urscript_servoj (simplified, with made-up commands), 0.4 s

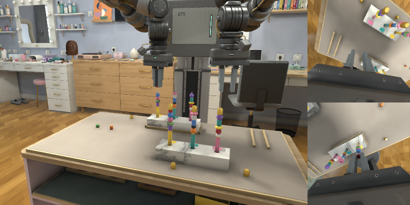R joints 106 19 -111 126 -68 4 39, 406 -136 193, -1 -1 -100, -39 -92 1, 12. L joints 108 10 -118 86 -67 20 -9, 568 111 216, 0 0 -100, 9 -100 0, 24. Torso joints 684. Base. Camera 1315 2 355, -95 -16 -25, -17 99 0
right: servoj([1.8581, 0.3243, -1.9414, 2.2045, -1.1933, 0.0700, 0.6752])
right: rq_move(228)
left: servoj([1.8901, 0.1660, -2.0582, 1.5019, -1.1635, 0.3425, -0.1526])
left: rq_move(200)
set_torso([0.684])
set_base([0.000, 0.000, 0.0000])

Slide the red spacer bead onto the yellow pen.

right: servoj([1.8122, 0.3154, -1.9610, 2.1822, -1.1876, 0.0221, 0.6585])
right: rq_move(234)
left: servoj([1.8897, 0.1657, -2.0586, 1.5008, -1.1634, 0.3429, -0.1534])
set_base([0.000, 0.000, -0.0001])
